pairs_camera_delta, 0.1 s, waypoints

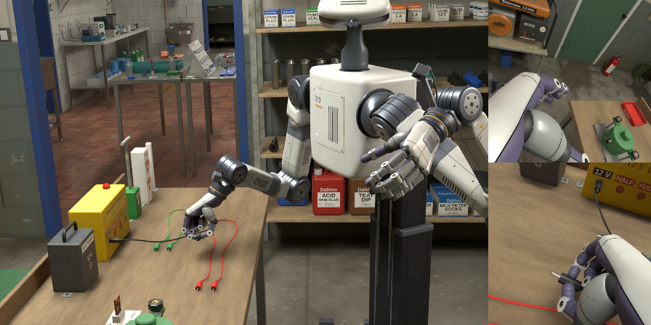R -126 224 1782, 8 99 -12, -97 10 22, 0, tips 18 37 106, 18 58 108, 7 44 64, -10 41 57, -22 41 52. L 232 15 1152, -82 50 28, 8 -39 92, 96, tips 15 12 123, 21 -106 124, 4 -106 125, -13 -107 122, -28 -104 102. Base. Camera 782, -4 -96 -29

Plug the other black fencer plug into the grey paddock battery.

R: position x=-29 y=-8 z=-19 rotation rx=-2.4 ry=+16.3 rz=-1.8 thumb thumb_x=+4 thumb_y=+28 thumb_z=-22 index index_x=+7 index_y=-29 index_z=-24 middle middle_x=+0 middle_y=+1 middle_z=-1 ring ring_x=+0 ring_y=+0 ring_z=+0 little little_x=+0 little_y=+0 little_z=+0 | L: position x=+0 y=+0 z=+0 | base forward=+0 left=+0 turn_left=+0.0
